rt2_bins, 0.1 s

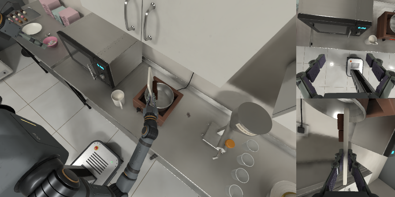R 606 -194 1155, 82 54 -19, -57 78 -24, 10. L 388 337 1376, 43 -3 -90, 10 -99 8, 106. Camera 262 -368 1860, 40 23 -89, 60 -79 7

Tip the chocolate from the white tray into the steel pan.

0 130 126 128 130 129 129 255 128 129 128 128 128 128 0
